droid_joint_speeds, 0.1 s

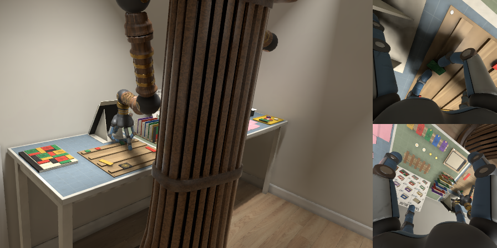R joints 78 77 -90 124 79 -97 -45, 535 -402 1246, 0 0 -100, 0 100 0, 195, tips 0 -110 179, 109 0 179, 0 109 179, -109 0 179. L joints -72 19 69 79 -17 -86 92, 574 46 818, 0 0 -100, -6 -100 0, 29, tips 0 24 163, 143 0 160, 0 -24 163, -146 0 157. Torso joints 610. Base. Camera -937 681 1470, 77 -56 -29, -56 -82 11

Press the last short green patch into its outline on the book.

[0.00, 0.00, 0.00, 0.00, 0.00, 0.00, 0.00, 0.00, 0.000, 0.000, 0.000, 0.000, 0.000, 0.000, 0.000, 0.000, 0.000, 0.000, 0.000, 0.000, 0.00, 0.00, 0.00, -0.01, 0.00, 0.01, 0.01, 0.85, 0.000, 0.000, 0.000, 0.000, 0.000, 0.000, 0.000, 0.000, 0.000, 0.000, 0.000, 0.000, 0.000, 0.000, 0.000, 0.00]
